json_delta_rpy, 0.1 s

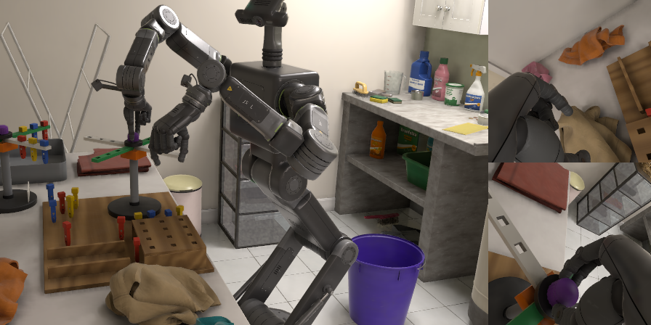R 422 -125 1066, -1 0 -100, -50 -86 0, 26, tips 15 27 124, 24 68 125, 7 67 125, -10 43 56, -22 42 51. L 498 312 1123, -1 0 -100, -100 0 1, 29, tips 15 -16 124, 16 -77 126, 7 -44 74, -10 -40 66, -21 -39 60. Base. Camera 1043 1523 1542, -51 -81 -30, -85 52 4

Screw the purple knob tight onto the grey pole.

{"right": {"grip": 0.13, "thumb": {"thumb_x": -2.4, "thumb_y": -14.9, "thumb_z": 4.5}, "index": {"index_x": 1.4, "index_y": 7.2, "index_z": 1.4}, "middle": {"middle_x": 0.2, "middle_y": 6.5, "middle_z": 2.1}}}
